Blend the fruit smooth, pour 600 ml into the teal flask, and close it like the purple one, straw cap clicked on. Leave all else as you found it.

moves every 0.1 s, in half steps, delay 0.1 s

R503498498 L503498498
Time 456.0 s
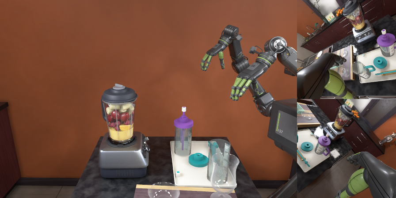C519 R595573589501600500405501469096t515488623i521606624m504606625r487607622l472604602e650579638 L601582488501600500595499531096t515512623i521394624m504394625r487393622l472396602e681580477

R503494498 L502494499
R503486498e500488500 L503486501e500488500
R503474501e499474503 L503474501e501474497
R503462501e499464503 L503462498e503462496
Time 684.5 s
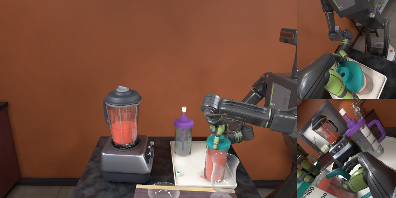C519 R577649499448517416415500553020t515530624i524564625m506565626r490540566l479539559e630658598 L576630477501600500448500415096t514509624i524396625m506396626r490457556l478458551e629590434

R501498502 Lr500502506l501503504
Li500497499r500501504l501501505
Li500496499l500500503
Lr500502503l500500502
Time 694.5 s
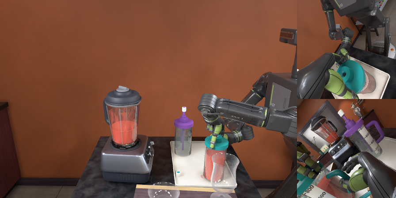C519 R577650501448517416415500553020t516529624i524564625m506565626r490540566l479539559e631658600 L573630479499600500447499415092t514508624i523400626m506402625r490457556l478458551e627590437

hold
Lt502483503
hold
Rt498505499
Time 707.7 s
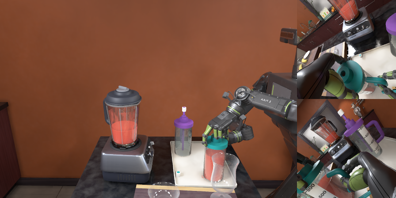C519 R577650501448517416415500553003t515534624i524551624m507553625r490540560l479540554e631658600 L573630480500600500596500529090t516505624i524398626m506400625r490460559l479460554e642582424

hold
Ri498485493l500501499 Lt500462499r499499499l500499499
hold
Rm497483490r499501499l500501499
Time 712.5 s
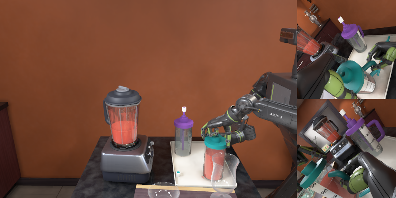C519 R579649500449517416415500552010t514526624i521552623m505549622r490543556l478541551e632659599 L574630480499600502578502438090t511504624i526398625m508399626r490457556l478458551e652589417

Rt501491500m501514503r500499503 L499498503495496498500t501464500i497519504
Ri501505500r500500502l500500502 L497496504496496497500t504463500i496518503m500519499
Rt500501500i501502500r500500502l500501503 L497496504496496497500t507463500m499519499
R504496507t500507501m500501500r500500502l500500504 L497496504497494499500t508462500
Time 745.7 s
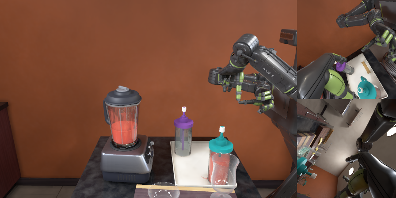C519 R612595492412504453547493412096t515488623i524601626m506606626r490540566l479539560e602587599 L584577478500600500505500400096t516512623i524395624m507393625r490460566l479461560e637572432

hold
hold
hold
hold
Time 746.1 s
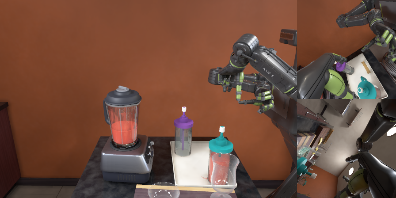C519 R612595492412504453547493412096t515488623i524601626m506606626r490540566l479539560e602587599 L584577478500600500505500400096t516512623i524395624m507393625r490460566l479461560e637572432

done
